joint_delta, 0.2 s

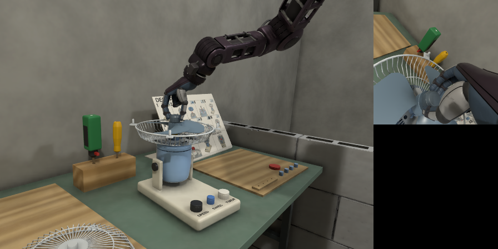R joints 35 54 -72 112 16 -62 74, 443 -188 242, -2 2 -100, 100 -7 -3, 26, tips 13 19 104, 20 58 105, 4 58 105, -8 33 48, -18 34 43. Torso joints 911. Base. Camera 92 446 363, 43 -88 -20, -89 -45 4

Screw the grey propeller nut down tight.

R565555427458637726233509t500495500i500504500m500504500r500501503l500499503 B500500500
